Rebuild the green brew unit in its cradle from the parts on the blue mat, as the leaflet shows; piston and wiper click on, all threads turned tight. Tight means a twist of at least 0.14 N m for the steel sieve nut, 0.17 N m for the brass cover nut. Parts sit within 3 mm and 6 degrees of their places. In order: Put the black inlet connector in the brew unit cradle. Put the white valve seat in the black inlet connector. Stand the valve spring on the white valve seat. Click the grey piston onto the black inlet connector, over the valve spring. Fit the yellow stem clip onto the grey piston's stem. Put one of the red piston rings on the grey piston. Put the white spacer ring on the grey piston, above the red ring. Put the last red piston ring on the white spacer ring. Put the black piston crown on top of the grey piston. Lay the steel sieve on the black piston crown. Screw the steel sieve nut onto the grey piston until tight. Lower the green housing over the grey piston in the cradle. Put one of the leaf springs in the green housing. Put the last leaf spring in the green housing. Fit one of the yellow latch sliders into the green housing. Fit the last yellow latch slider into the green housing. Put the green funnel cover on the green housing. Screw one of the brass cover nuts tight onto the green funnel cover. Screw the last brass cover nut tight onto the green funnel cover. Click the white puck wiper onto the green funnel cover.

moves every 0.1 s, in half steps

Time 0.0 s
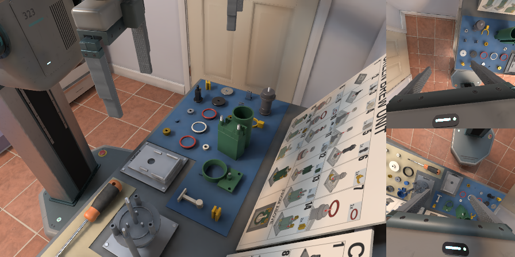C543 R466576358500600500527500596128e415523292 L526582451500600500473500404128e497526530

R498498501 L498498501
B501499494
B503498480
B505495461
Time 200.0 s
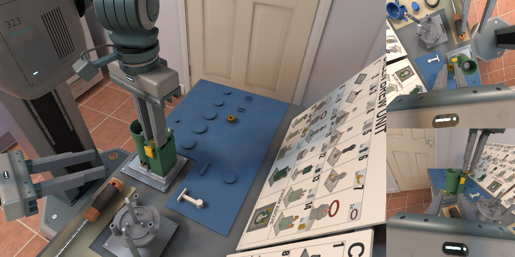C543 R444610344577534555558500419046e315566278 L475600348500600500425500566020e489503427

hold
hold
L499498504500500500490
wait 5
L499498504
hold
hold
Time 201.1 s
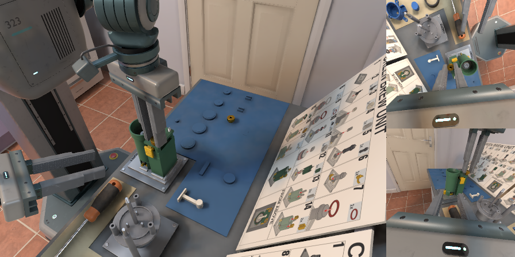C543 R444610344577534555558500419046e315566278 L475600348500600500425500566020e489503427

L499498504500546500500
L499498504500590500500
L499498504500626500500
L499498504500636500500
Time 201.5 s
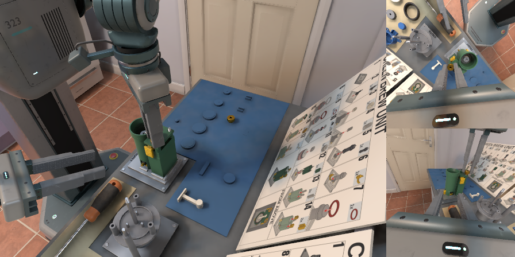C543 R444611344577534555558500419046e315566278 L475600348500600500465500594020e492507428

L499498504500638500500e533546501
L499498504500640500500
L499498504500640500500
L499498504500640500500
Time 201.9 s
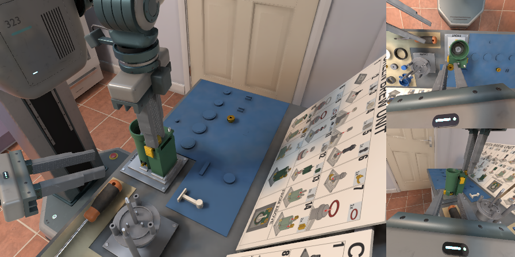C543 R444610344577534555558500419046e315566278 L475600348500600499543500590020e498514429

L499498504502640501500
L499498502500640500500
L499496504500640500500
L499496504500640500500e512534495
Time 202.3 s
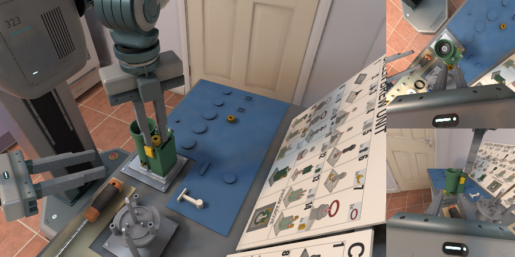C543 R444611344577534555558500419046e315566278 L475600348500600500591500541020e502522429

L499496504500640500500
L499498502501640498500
L499498502501640498500
L499498502500640500500
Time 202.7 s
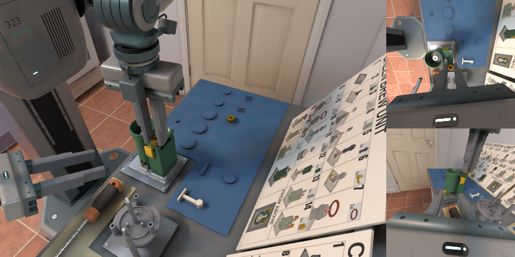C543 R444610344577534555558500419046e315566278 L475600348500600500593500462020e504527429

L499498504500640500500
L499498504500640500500
L497498503500640500500
L497498503500642500500e504526493
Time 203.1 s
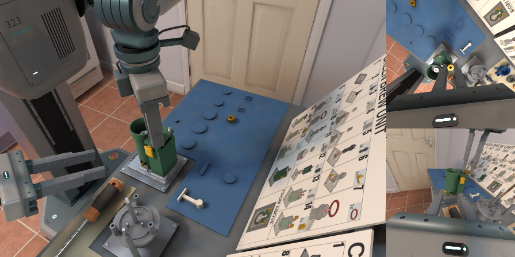C543 R444610344577534555558500419046e315566278 L475600348500600500527500404020e505533428

L497498503500642500500
L497498503500640500500
L499496502500640500500
L499496502500640500500
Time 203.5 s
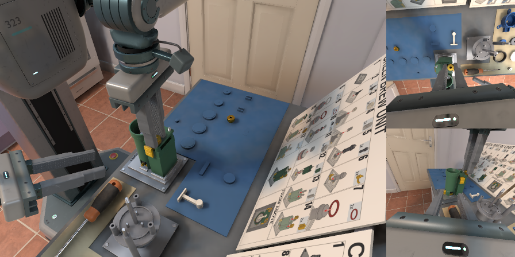C543 R444610344577534555558500419046e315566278 L475600348500600500449500414020e506537428

L499496502500640500500
L499496504500640500500
L497496503500640500500
L497496503500634500500e500514494
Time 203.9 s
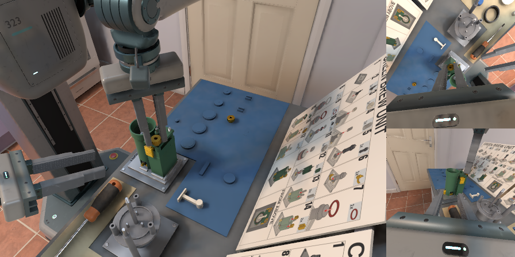C543 R444610344577534555558500419046e315566278 L475600348500600500403500477020e507541427

L499496504500596500500
L499496504500552500510
L499496504500518500507
hold
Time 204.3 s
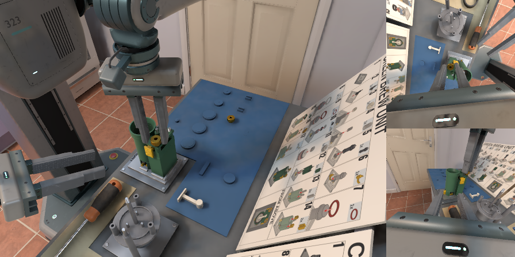C543 R444610344577534555558500419046e315566278 L475599348500600500400500509027e507542427

hold
L499498502
L499486502
L499474502500492500500
L499474502500454500500
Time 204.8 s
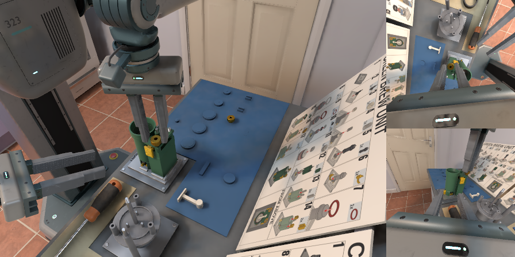C543 R444611344577534555558500419046e315566278 L475598348500600500400500509027e507541427

L499482504500412500500
L499492504500378500500
L499496504498364499500
L499498502498360499500
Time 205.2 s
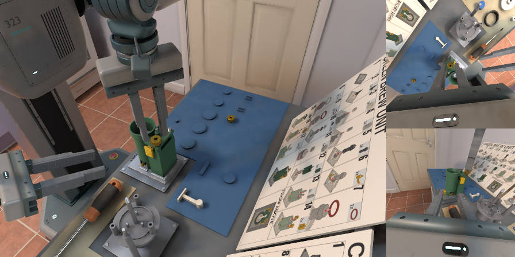C543 R444610344577534555558500419046e315566278 L475596348500600500412500452027e506538427

L499498502500360500500e495474505
L499498502499360502500
L499498504499360502500
L499498504500360500500
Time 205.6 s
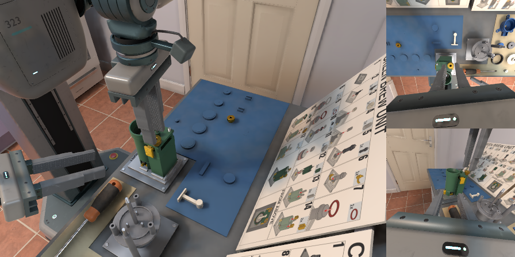C543 R444611344577534555558500419046e315566278 L475596348500600500464500407027e505533428

L499498504500360500500
L499498502500360500500
L499498502498360499500e489468501
L499498504498360499500
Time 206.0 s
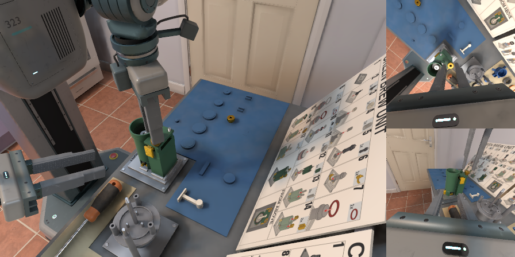C543 R444610344577534555558500419046e315566278 L475596348500600500543500409027e504529428

L499498504498360499500
L499498504499360502500
L499498502499360502500
L499498502500360500500e484464500
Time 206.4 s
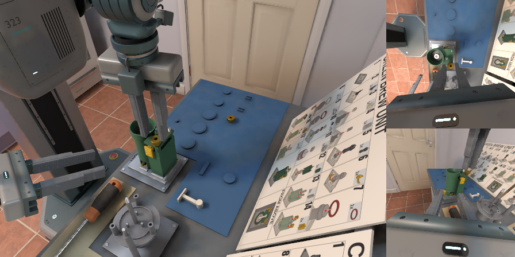C543 R444610344577534555558500419046e315566278 L475596348500600500598500478027e502523429

L499496502500360500500
L499496504498360499500
L499498504498360499500
L499498504500360500500e474458497
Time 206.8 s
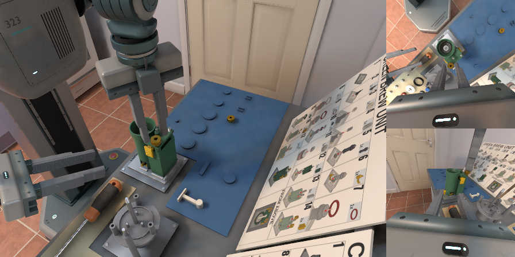C543 R444610344577534555558500419046e315566278 L475596348500600500589500546027e499516429

L499498502500360500500
L499498502500360500500
L499498502500360500500
L499496504500360500500
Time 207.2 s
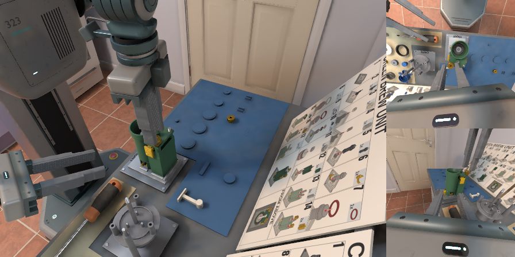C543 R444610344577534555558500419046e315566278 L475596348500600500518500598027e495509429

L499496504500360500500
L499498504500360500500
L499500502500368500500
L499512502500404500500
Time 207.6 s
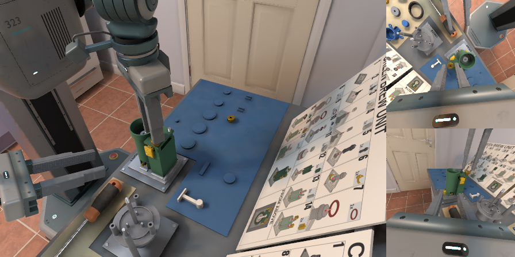C543 R444610344577534555558500419046e315566278 L475596348500600500442500581027e489502428

L499524502
L499524504
hold
hold
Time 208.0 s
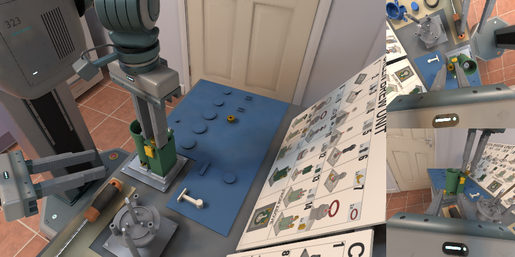C543 R444611344577534555558500419046e315566278 L475600348500600500425500566027e487501427

L499498504498500499487
hold
hold
hold
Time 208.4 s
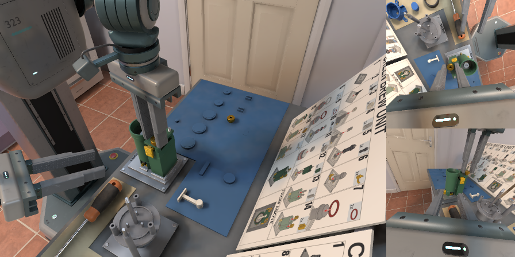C543 R444610344577534555558500419046e315566278 L475600348500600500425500566027e487501427

hold
hold
hold
hold
L499498504500544500490
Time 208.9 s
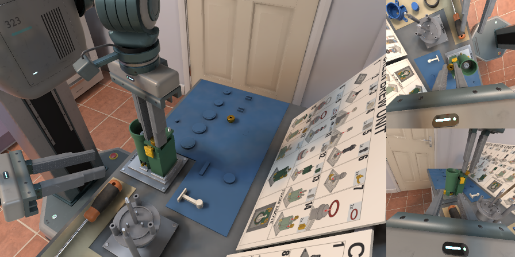C543 R444610344577534555558500419046e315566278 L475600348500600500425500566021e487501427

L499498504500590500500
L499498504500626500500
L499498502500638500500e535548499
L499498502500640500500
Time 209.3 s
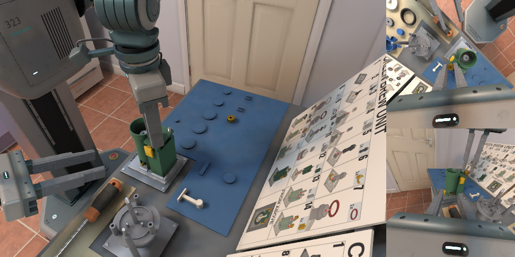C543 R444611344577534555558500419046e315566278 L475600348500600500474500597020e492507428

L499498502500640500500
L499498504500640500500
L499498504500640500500
L499498504500640500500
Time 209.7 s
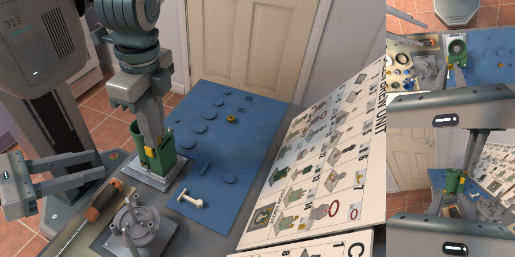C543 R444610344577534555558500419046e315566278 L475600348500600500552500585020e498514429

L499498504500640500500
L499498504500640500500e518542495
L499498504500640500500
L499498504500640500500
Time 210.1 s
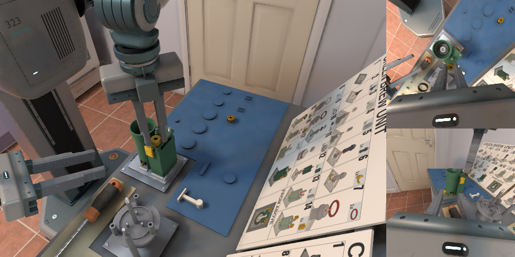C543 R444610344577534555558500419046e315566278 L475600348500600500595500531020e501521429

L499498504500640500500
L499498504500640500500
L499498502500640500500e510534494
L498498501500640500500
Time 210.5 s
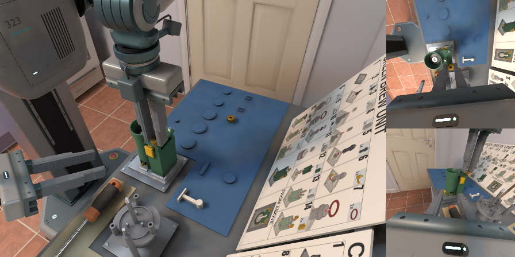C543 R444610344577534555558500419046e315566278 L475600348500600500583500444020e504528429

L498498501500640500500
L497498503500640500500
L499498504500640500500
L499498504500640500500
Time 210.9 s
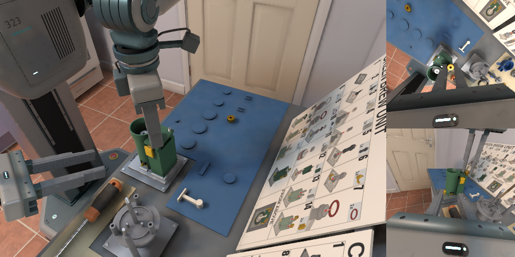C543 R444610344577534555558500419046e315566278 L475600348500600500517500401020e505533428

L499498504500640500500e505528495
L499498504500640500500
L499498504500640500500
L499498504500640500500
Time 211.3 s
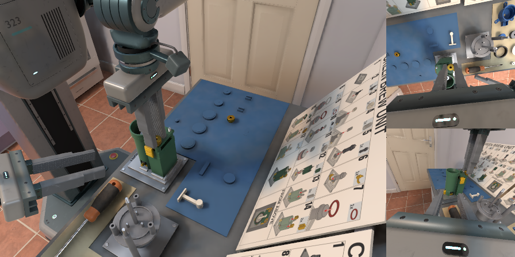C543 R444610344577534555558500419046e315566278 L475600348500600500441500419020e506537428

L499498504500640500500
L499498502500640500500e500520492
L498498501500634500500
L498498501501596498500
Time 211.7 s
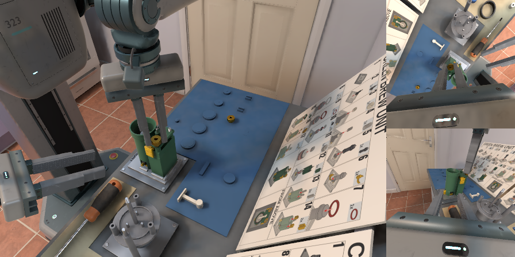C543 R444610344577534555558500419046e315566278 L475600348500600500403500477020e507541427

L497498503500552500510
L499498504500518500506
hold
hold
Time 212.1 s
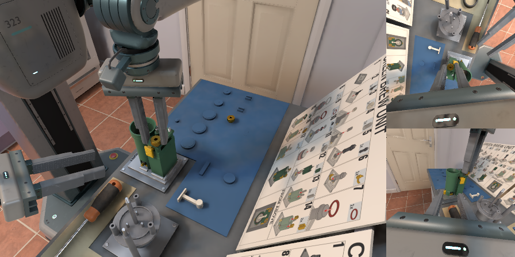C543 R444610344577534555558500419046e315566278 L475600348500600500400500509026e507541427

L499496502
L499484502
L499472504500492500500
L499474504500456500500
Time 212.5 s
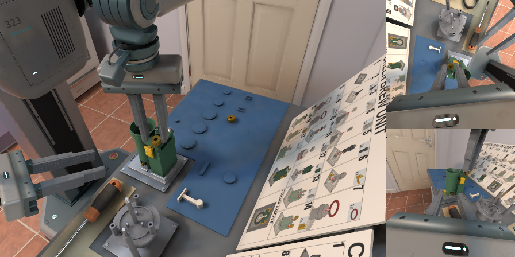C543 R444611344577534555558500419046e315566278 L475598348500600500400500509026e507540427

L499482504500412500500
L499494502500378500500
L499498502500364500500e495478503
L499498502500360500500
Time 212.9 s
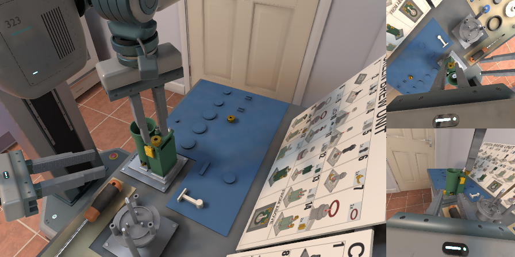C543 R444610344577534555558500419046e315566278 L475596348500600500412500453026e506537427

L499496504498360499500
L499498504498360499500
L499498504498360499500e493472502
L499498502499360502500
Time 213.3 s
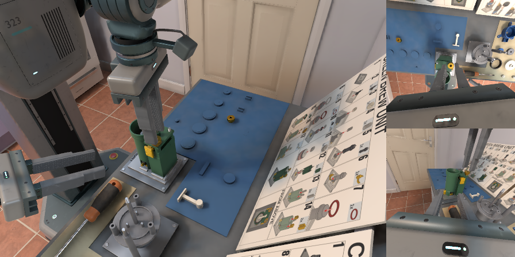C543 R444610344577534555558500419046e315566278 L475596348501600500473500404026e505533428

L499498504499360502500
L499498502499360502500
L499498504500360500500e489468503
L499498502498360499500
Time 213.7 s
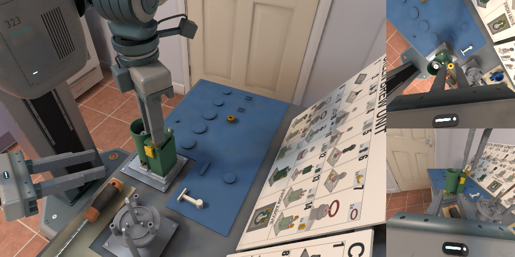C543 R444611344577534555558500419046e315566278 L475596348500600500560500420026e504528428

L499496504498360499500
L498496501498360499500
L499498504500360500500
L499498502500360500500e480460499
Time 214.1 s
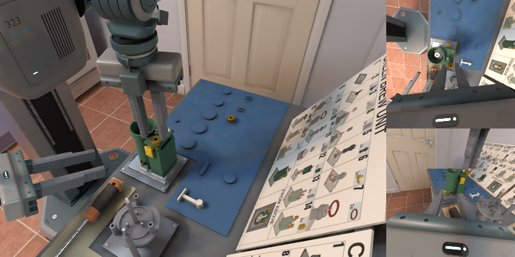C543 R444610344577534555558500419046e315566278 L475596348500600500599500488026e502522429

L499498502499360502500
L499496502498360499500
L499498504500360500500
L499498504500360500500
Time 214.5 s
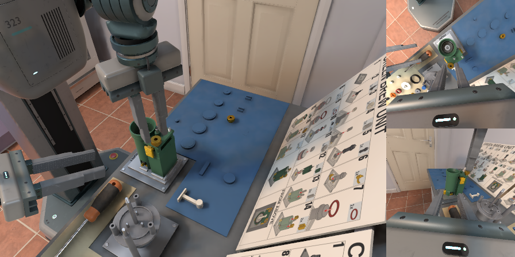C543 R444610344577534555558500419046e315566278 L475596348500600500578500563026e498515429

L499498504500360500500
L499498502498360499500
L499498502498360499500e464452494
L499498504500360500500
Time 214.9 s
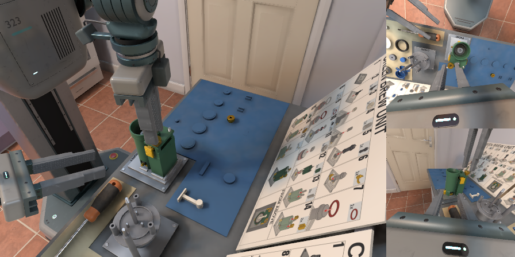C543 R444610344577534555558500419046e315566278 L475596348500600500508500600026e494507429

L499496504500360500500
L499496504500360500500
L499500502500366500500
L501512502500404500500
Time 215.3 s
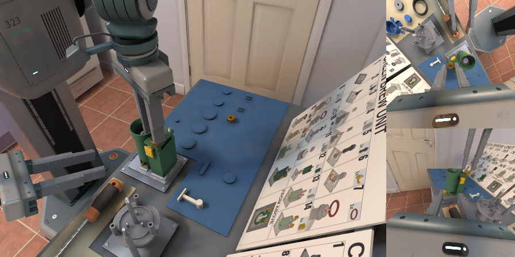C543 R444610344577534555558500419046e315566278 L475596348500600500435500576026e486499428

L499524502500448500500
L499522502
L499514504
L499504504
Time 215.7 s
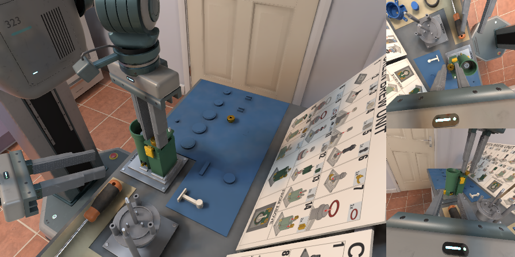C543 R444611344577534555558500419046e315566278 L475600348500600500425500566026e485499426

L499500504498500499487
hold
L499498504500500500500
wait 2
L499498504500500500490
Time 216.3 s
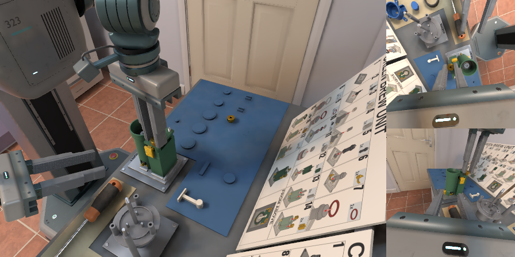C543 R444610344577534555558500419046e315566278 L475600348500600500425500566021e485499426

hold
hold
L499498504500546500500
L499498504500590500500
L499498504500626500500
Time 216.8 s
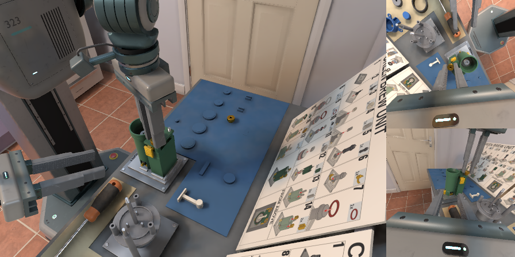C543 R444610344577534555558500419046e315566278 L475600348500600500447500585021e487501427

L499498502500636500500
L499498502500640500500
L499498502500640500500
L499498504500640500500e532548503
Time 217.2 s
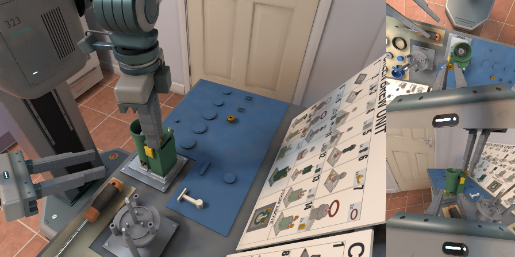C543 R444610344577534555558500419046e315566278 L475600348500600500524500597021e494509428

L499498504500640500500
L499498504500640500500
L499498504500640500500
L499498504500640500500
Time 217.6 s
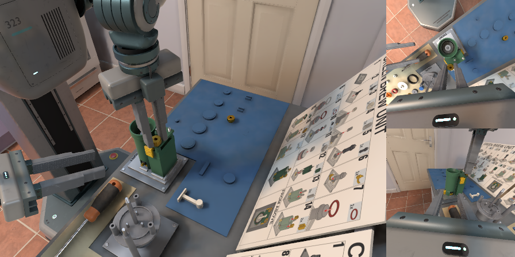C543 R444610344577534555558500419046e315566278 L475600348500600500587500550021e499516429

L499498504500640500500e518542495
L499498504500640500500
L499498504502640501500
L499498502500640500500
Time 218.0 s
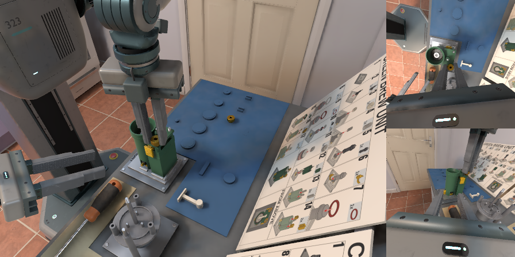C543 R444610344577534555558500419046e315566278 L475600348500600500596500472021e502523429

L499498502500640500500
L499498502500640500500e510534492
L497498503500640500500
L497498503500640500500
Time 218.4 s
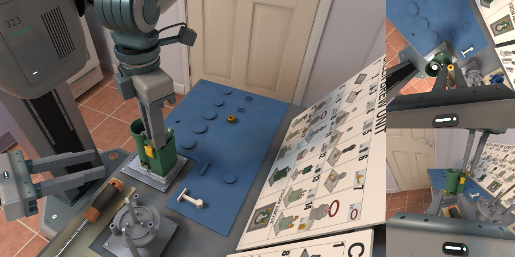C543 R444610344577534555558500419046e315566278 L475600348500600500546500411021e504529429

L497498503500640500500
L499498504500640500500
L499498504500640500500
L499498504500640500500e502524492
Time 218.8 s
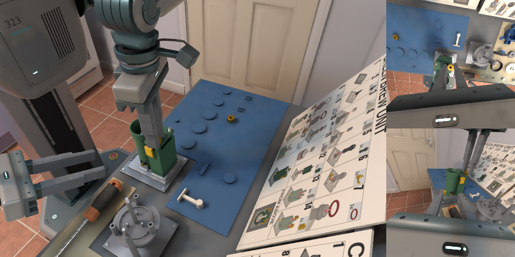C543 R444611344577534555558500419046e315566278 L475600348500600499468499405021e506534428

L499496504501640498500
L499498504501640498500
L499496504501640498500
L499498502500642500500
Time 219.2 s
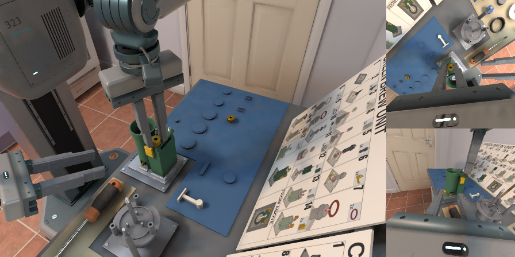C543 R444610344577534555558500419046e315566278 L475600348500600499414500449021e507538428

L499498502500634500500
L499498502500596500500
L497496503501552498510
L497496503501518498506
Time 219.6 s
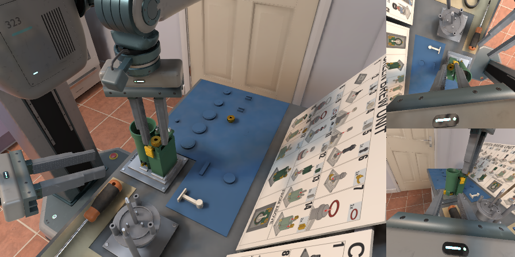C543 R444610344577534555558500419046e315566278 L475600348500600500400500509029e507541427

hold
hold
L501496502
L501486502
L499474502500492500500
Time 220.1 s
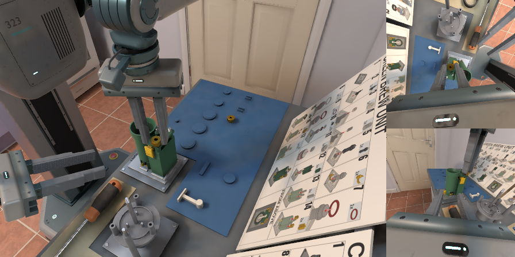C543 R444611344577534555558500419046e315566278 L475599348500600500400500509027e507541427

L499474504500456500500
L497482503499412502500e495474503
L499494504498378501500
L501496502498364499500
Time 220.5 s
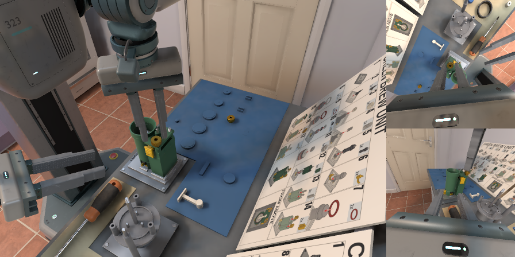C543 R444610344577534555558500419046e315566278 L475596348500600500404500471027e506537427

L499498504500360500500
L499498504500360500500
L498498501500360500500
L499498502500360500500e491472502
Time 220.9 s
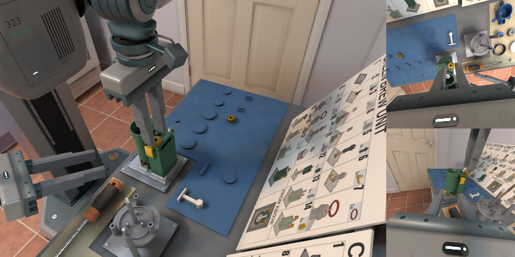C543 R444610344577534555558500419046e315566278 L475596348501600500455500411027e505533428

L499498504499360502500
L499498502498360499500
L499498504498360499500
L499498502498360499500
